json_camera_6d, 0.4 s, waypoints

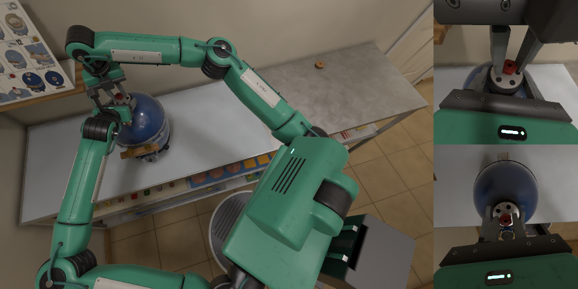R -351 -176 722, 1 41 91, 91 -37 16, 27. L -350 -159 757, -6 -57 82, 100 -6 3, 73. Base. Camera 940, -1 -41 -91
{"right": {"position": [-0.351, -0.176, 0.722], "rotation": [-0.407, -0.833, 0.375, 0.914, -0.374, 0.160], "gripper": 0.027}, "left": {"position": [-0.350, -0.159, 0.757], "rotation": [-0.033, -0.819, -0.572, 0.998, -0.059, 0.027], "gripper": 0.073}, "base": [0.000, 0.000, 0.000]}

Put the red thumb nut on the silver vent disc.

{"right": {"position": [-0.351, -0.175, 0.723], "rotation": [0.336, -0.858, 0.388, 0.942, 0.303, -0.147], "gripper": 0.000}, "left": {"position": [-0.351, -0.158, 0.757], "rotation": [-0.036, -0.819, -0.572, 0.997, -0.067, 0.033], "gripper": 0.063}, "base": [0.000, 0.000, 0.000]}
